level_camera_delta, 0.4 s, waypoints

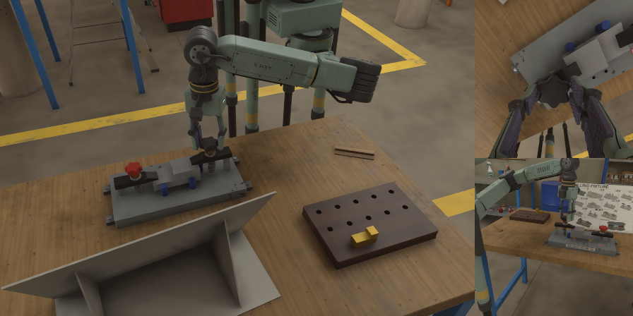R -84 592 768, 0 100 0, -98 0 22, 48. Base. Camera 731, -2 65 76, 100 2 0

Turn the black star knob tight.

R500500499500611500489 B500500500
